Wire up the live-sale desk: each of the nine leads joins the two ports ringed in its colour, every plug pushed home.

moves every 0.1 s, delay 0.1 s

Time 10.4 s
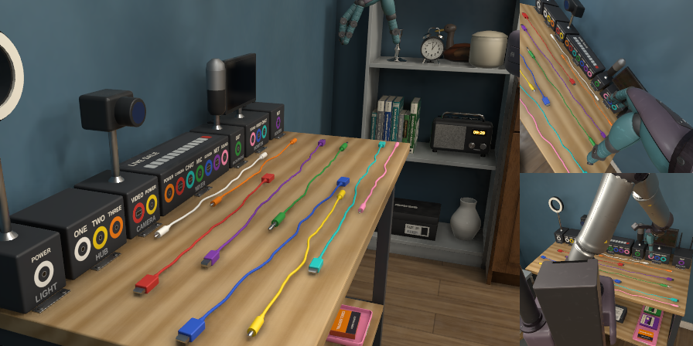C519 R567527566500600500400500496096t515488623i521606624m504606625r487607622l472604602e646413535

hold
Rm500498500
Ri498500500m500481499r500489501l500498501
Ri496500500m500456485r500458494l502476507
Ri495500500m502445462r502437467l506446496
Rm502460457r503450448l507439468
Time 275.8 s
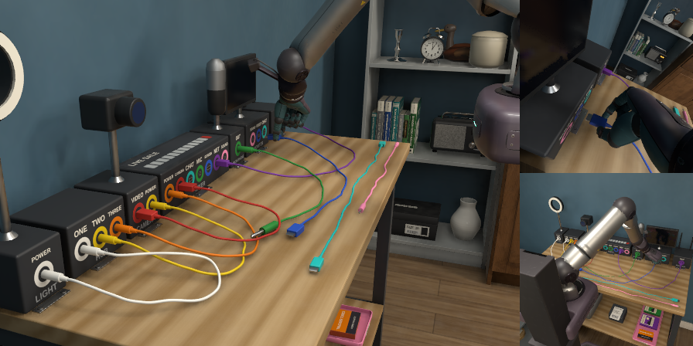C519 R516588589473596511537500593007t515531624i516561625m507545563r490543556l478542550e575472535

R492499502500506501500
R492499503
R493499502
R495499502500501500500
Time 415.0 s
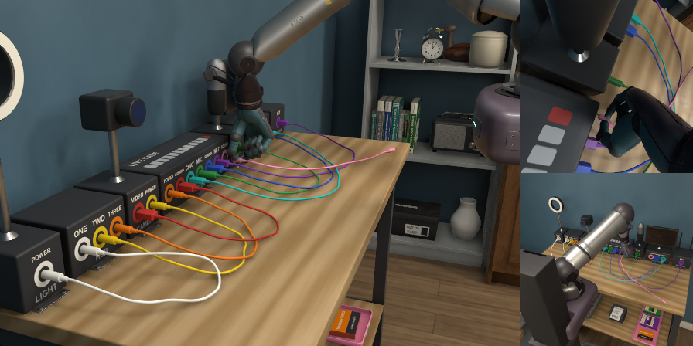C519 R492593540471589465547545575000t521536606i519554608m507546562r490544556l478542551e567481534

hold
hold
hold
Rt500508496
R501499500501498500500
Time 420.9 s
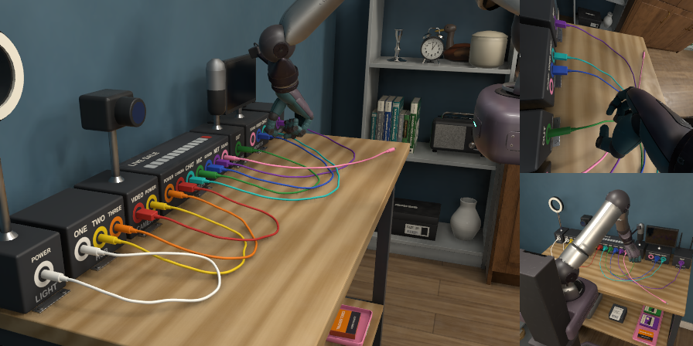C519 R519583556467594501581528552010t518529607i517565608m507544574r490541564l478539558e576464529

R577499534502542491500r500499501l501500501
R576500534501542491500
R576501534500541491500
R576504534499541491500
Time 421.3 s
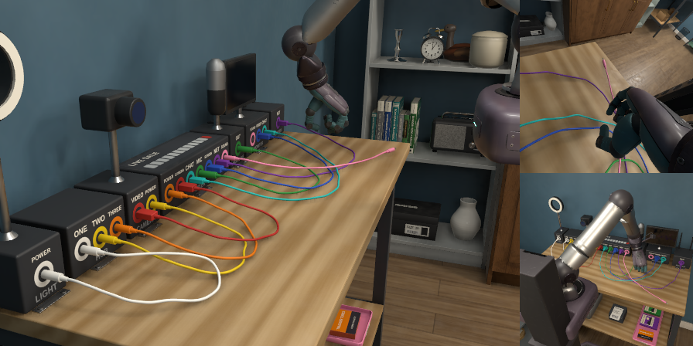C519 R545582568481597517598518508010t518529607i517565608m507544574r490540566l479539559e582463532

R575508534498541491500
R572512534498541491500
R564516530497536492500e517528527
R553518525497531494500
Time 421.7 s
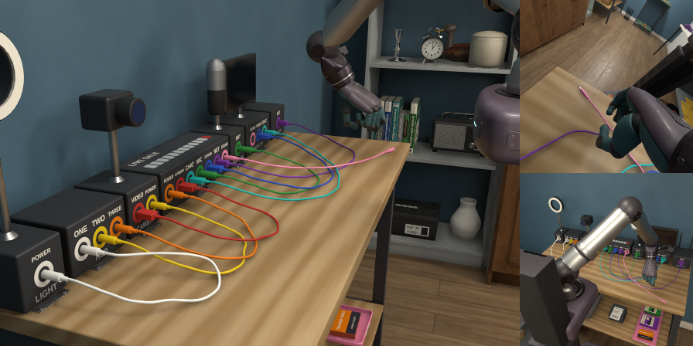C519 R571585580501598520592507461010t518529607i517565608m507544574r490540566l479539559e590468541

R536519517498523496500e515529523
R523518510498517497500e516527520
R512513504e511519514
Re506511508
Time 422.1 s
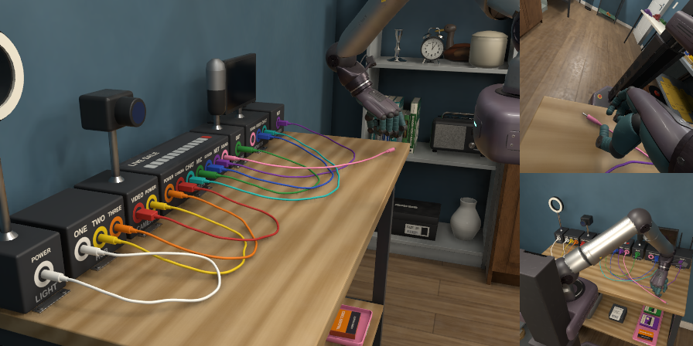C519 R586591587512598515576500435010t518529607i517565608m507544574r490540566l479539559e595477549

hold
hold
hold
R503507502
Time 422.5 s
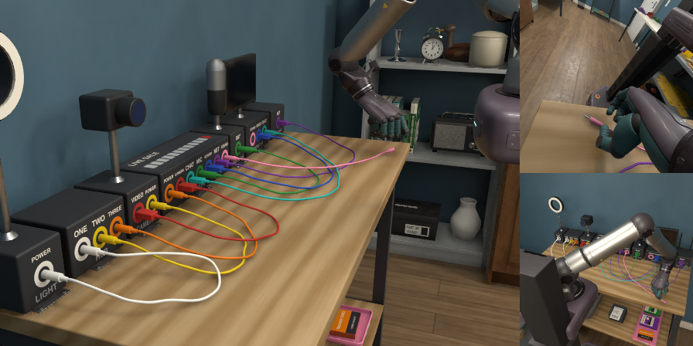C519 R587593587513598514573499432010t518529607i517565608m507544574r490540566l479539559e597480551

R505514503501501500500
R506520504
R505520502
R503517501
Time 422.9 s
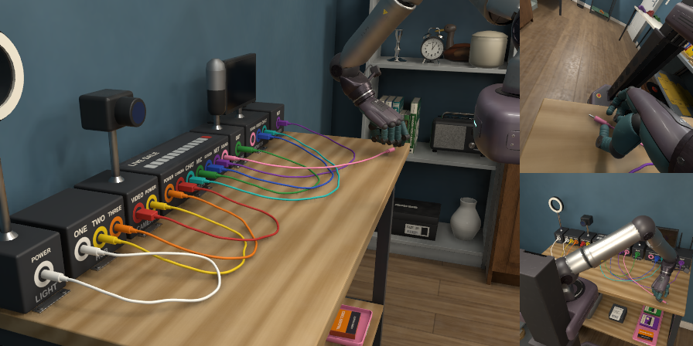C519 R588598588514598514573500431010t518529607i517565608m507544574r490540566l479539559e597483552

R502513500
hold
hold
hold
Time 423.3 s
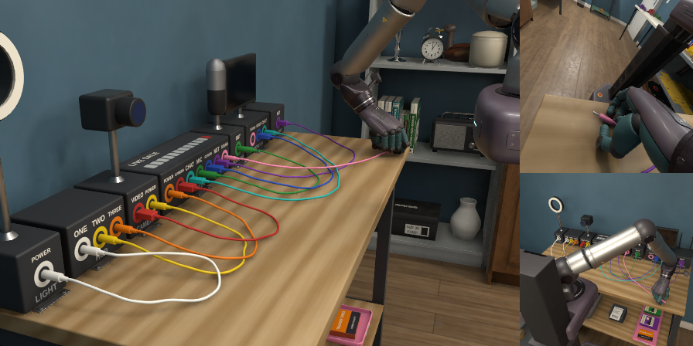C519 R589602589514598514573500431010t518529606i518565608m507544574r490540566l479539559e596486553

Rt500505500i501495500
hold
Ri501495500
Ri500495500
R500501498i500495500
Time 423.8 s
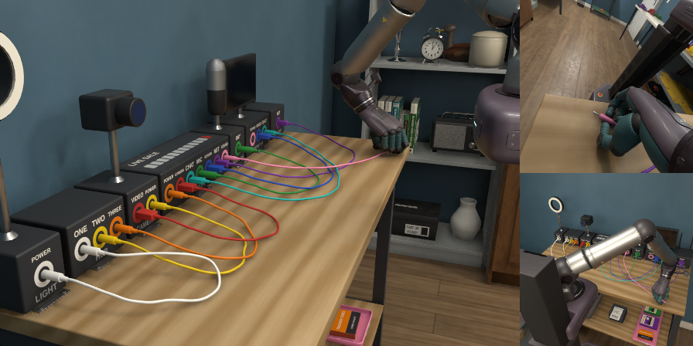C519 R589602589514598514573500431004t518533606i519560608m507544574r490540566l479539559e596486553

Rt499502500i500495500
Rt500501500i500501500
Rt500505497i501495497m500500499r500500499l500500499
Rt501512493i502488492m500500497r500500497l500500497
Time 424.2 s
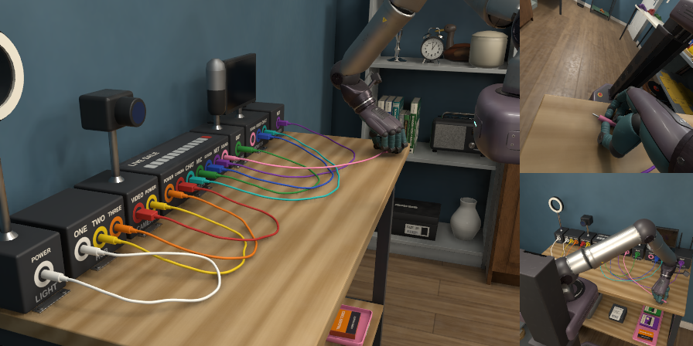C519 R589602589514598514573500431000t518535606i519556608m507544574r490540566l479539559e596486553

Rt502516490i504483489
R501500499m500500497r500500497l501501497
Rt502517490i501484490m500500497r500500497l501501498
Rt502513494i502487493m500500497l501501498
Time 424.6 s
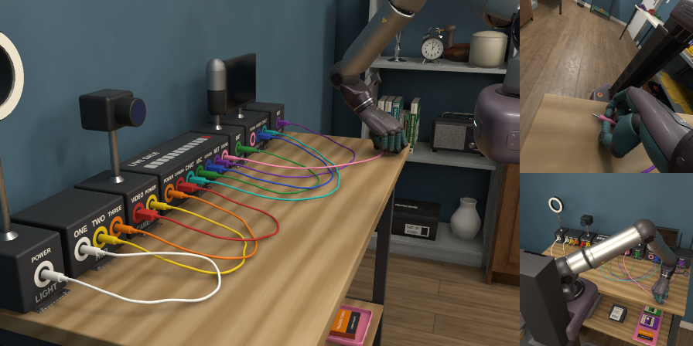C519 R589602589514598514573500431000t518536605i519554606m507544571r490540563l479540556e596487553

Rm500500497r500500497l500500498
R501499499t502515492i503485491m500500497l500500498
Rt502517490i503484489m500500497r500501497l500500498
R501499499m500500497l500501498
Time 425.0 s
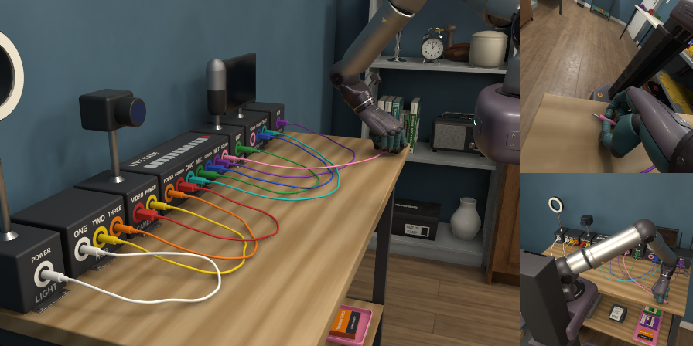C519 R589602589514598514573500431000t518536605i519554607m507544567r490540559l479540553e596486553

R500497499t502513493i502487492m500500497r500501498
R500495499t502508496i502491495r500501498l500501498
R501491499t502507497i501493496m500501498
R500488499500499501500r499501499
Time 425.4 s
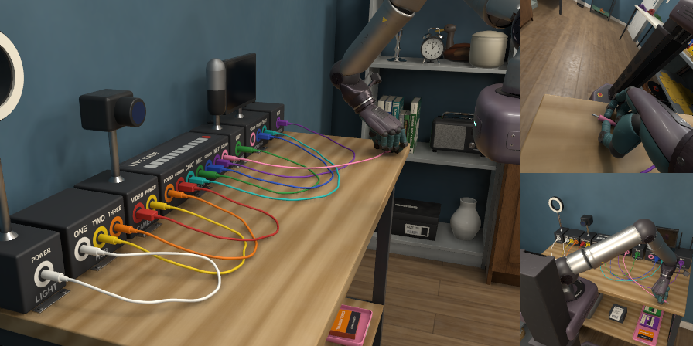C519 R589601589514598514573500431000t518536606i521554608m507544563r490541557l478541551e596486553

R497483500500497500500r499502500
R493480501499494499500
R485477503498485497500
R477474505497476495500
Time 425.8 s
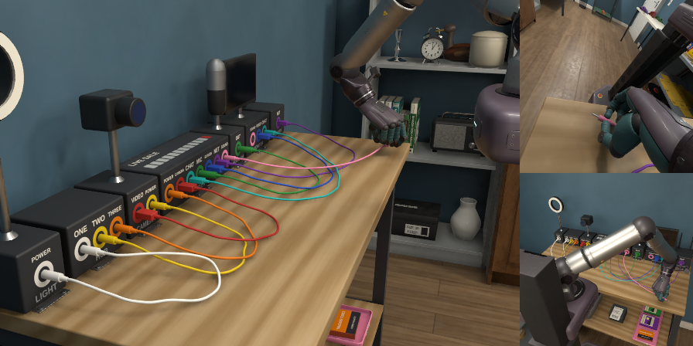C519 R588597589513598514575499433000t518536606i519554608m507545562r490543556l478542550e597483552

R468474508496467493500
R461475509496461491500
R456478508496458490500
R453481505498457489500t501508496i501492495l500500501
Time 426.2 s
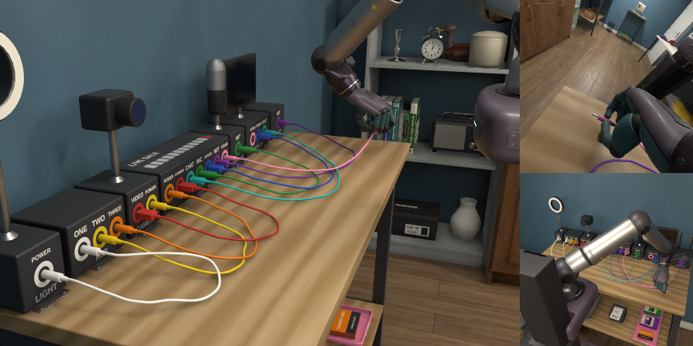C519 R580589591515598514590493456000t518536606i519554608m507545562r490543556l478542550e589480548

R452484500499456489500
R451488495501456489500i501493496
R451491489502457489500
R451494484504457490500
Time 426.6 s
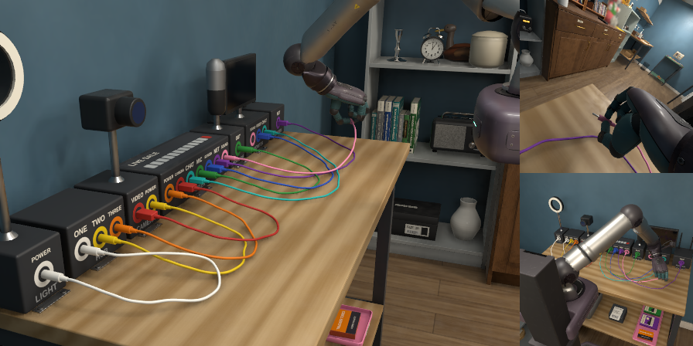C519 R563583593519596521597479511000t518536606i519554608m507545562r490543556l478542551e578478541

R452497480505457490500t501507496r500500499e470489468
R453500478506456491500t501508496i502492495
R454503478507456492500t501507496
R456506478508457493500
